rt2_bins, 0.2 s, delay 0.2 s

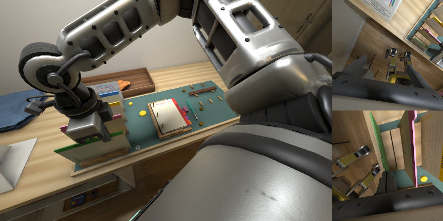R 337 -28 137, 0 0 -100, 93 -36 0, 2. L 298 248 364, 0 0 -100, 0 -100 0, 110. Base. Head -41 48. Camera 99 -52 427, 51 -45 -74, -66 -75 0

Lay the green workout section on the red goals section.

0 121 110 165 128 128 128 255 128 128 128 128 128 128 0 128 128 128 128 128
